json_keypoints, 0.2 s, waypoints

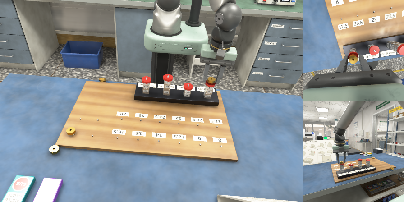R 502 168 119, 0 0 -100, -11 -99 0, 35. Base. Camera 1186 -27 579, -76 -2 -65, -6 100 5
{"arm": {"points": [501.6, 167.9, 238.6, 504.5, 195.2, 118.5, 498.6, 140.2, 118.6]}, "base": [0.0, 0.0, 0.000]}

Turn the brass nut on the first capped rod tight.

{"arm": {"points": [501.4, 168.2, 238.5, 503.8, 195.6, 118.5, 498.7, 140.5, 118.5]}, "base": [0.0, 0.1, 0.000]}
